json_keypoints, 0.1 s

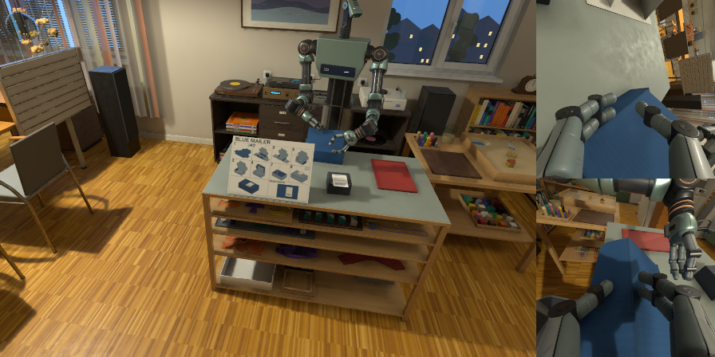R 424 7 976, -5 87 -49, 96 18 21, 34, tips 0 -26 145, 12 25 146, -12 24 146. L 568 114 926, 23 -77 -60, -22 -64 73, 26, tips 0 22 146, 12 -20 147, -12 -21 147. Base. Camera 2255 355 1754, -79 -30 -54, -38 93 3
{"right": {"points": [430.6, -97.4, 1034.3, 398.3, 2.3, 970.0, 449.9, 11.8, 981.2], "thumb": [0.0, -26.2, 145.2], "index": [11.5, 24.8, 146.4], "middle": [-11.5, 24.4, 146.3]}, "left": {"points": [540.8, 206.1, 998.2, 563.2, 99.5, 942.8, 573.2, 128.9, 909.2], "thumb": [0.0, 22.0, 145.6], "index": [11.5, -20.4, 146.7], "middle": [-11.5, -21.4, 146.9]}, "base": [0.0, 0.0, 0.000]}

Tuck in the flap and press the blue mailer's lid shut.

{"right": {"points": [430.6, -97.5, 1033.8, 398.6, 2.3, 969.7, 449.3, 11.6, 980.7], "thumb": [0.0, -25.6, 145.4], "index": [11.5, 24.9, 146.3], "middle": [-11.5, 23.7, 146.5]}, "left": {"points": [563.5, 167.8, 989.8, 571.2, 58.5, 935.7, 577.9, 86.4, 899.9], "thumb": [0.0, 21.5, 145.6], "index": [11.5, -21.2, 146.8], "middle": [-11.5, -21.5, 146.8]}, "base": [0.0, 0.2, 0.000]}
